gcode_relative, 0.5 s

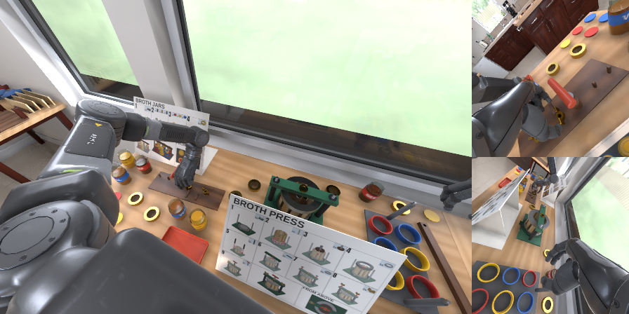R 473 -375 292, 0 0 -100, 21 98 0, 31, tips 15 23 124, 23 69 125, 7 70 125, -10 40 66, -21 39 59. L 333 418 57, 0 0 -100, 100 -8 0, 34, tips 15 -13 124, 15 -80 126, 6 -44 74, -10 -40 66, -21 -39 60. Base. Head 27 48. Camera 63 36 687, 59 31 -75, 46 -89 0

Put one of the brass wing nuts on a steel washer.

T1 G91 G1 X0.0 Y0.0 Z0.0 A0.0 B0.0 C0.0 S30.7
T2 G91 G1 X0.9 Y-0.9 Z-24.3 A0.0 B0.0 C0.0 S27.4
T2 M100 (thumb) -0.2 -4.7 -0.5
T2 M100 (index) 0.0 5.8 0.7
